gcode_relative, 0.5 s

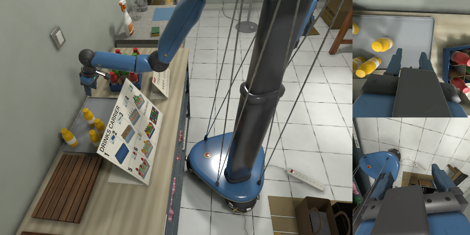R 321 -495 974, 0 0 -100, 0 -100 0, 94. L 246 755 975, 16 26 -95, 86 -51 1, 44. Base. Camera -736 491 1761, 64 -11 -76, -25 -96 -7

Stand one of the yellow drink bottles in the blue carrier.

T2 G91 G1 X-73.1 Y44.0 Z-17.8 A0.9 B-0.5 C-2.5 S43.6
